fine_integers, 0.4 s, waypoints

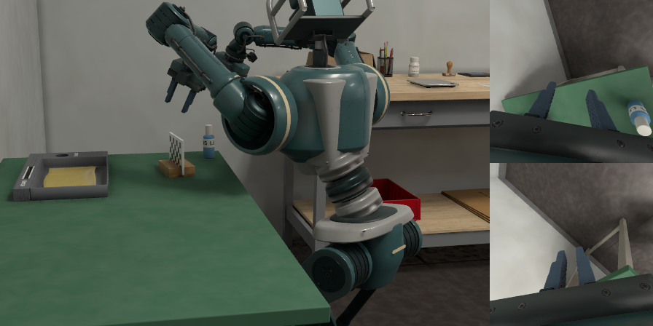R 549 -200 992, 41 9 -91, -89 -18 -42, 16. L 518 17 986, 46 7 -89, -84 -29 -46, 49. Base. Camera -939 1415 1285, 63 -74 -23, -76 -65 1
54860,-20018,99218,-21503,17574,-3731,1643,51764,1731,98559,-22304,16296,-4745,4931,0,0,0

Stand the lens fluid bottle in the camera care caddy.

47436,-23868,99604,-23299,18979,-1361,1643,46453,1958,98077,-25623,14403,-4452,5634,-7,12,3
